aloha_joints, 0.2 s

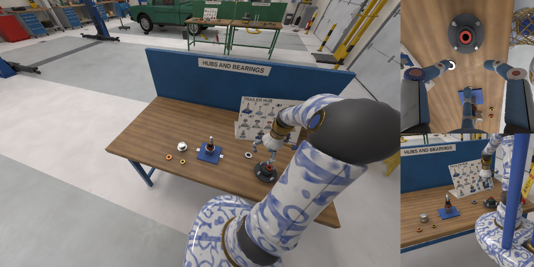R joints 31 15 9 117 -3 48 -144, 419 -151 176, 1 -1 -100, -57 82 -1, 72, tips 0 -45 146, 38 22 146, -38 22 146. Torso joints 577. Base. Camera 18 156 760, 67 4 -75, 6 -100 0
[0.533, 0.259, 0.156, 2.036, -0.058, 0.843, -2.519, 0.51, 0.000, -0.045, 0.146, 0.038, 0.022, 0.146, -0.038, 0.022, 0.146, 0.577, 0.000, 0.000, 0.000]

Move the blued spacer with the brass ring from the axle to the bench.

[0.443, 0.238, 0.195, 2.004, -0.058, 0.905, -2.392, 0.51, 0.000, -0.044, 0.147, 0.038, 0.022, 0.146, -0.038, 0.022, 0.147, 0.577, 0.000, 0.000, 0.000]
